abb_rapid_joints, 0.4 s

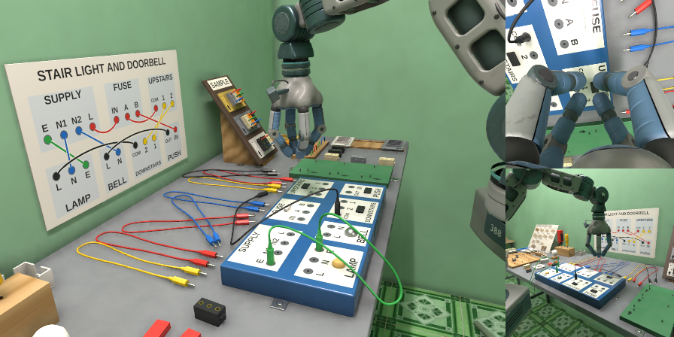R joints -25 87 31 80 1 70 27, 417 -325 156, -1 1 -100, 1 -100 -1, 19, tips 0 -19 158, 19 0 158, 0 19 158, -19 0 158. Torso joints 571. Base. Camera 651 449 396, -16 -93 -33, -98 18 -5
MoveAbsJ [-24.6,86.8,31.5,79.7,0.7,69.5,26.8], vmax, fine, tool0;
g_MoveTo 18.7;
Set_thumb [0.0,-19.2,157.8];
Set_index [18.8,0.0,157.9];
Set_middle [0.0,18.5,158.0];
Set_ring [-18.7,0.0,157.9];
Set_torso [570.5];
Set_base [0.0,0.0,0.0];

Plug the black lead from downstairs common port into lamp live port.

MoveAbsJ [-9.0,71.5,42.1,63.5,-0.9,74.5,34.0], vmax, fine, tool0;
g_MoveTo 18.6;
Set_thumb [0.0,-19.3,158.0];
Set_index [19.4,0.0,157.7];
Set_middle [0.0,18.4,158.0];
Set_ring [-19.4,0.0,158.0];
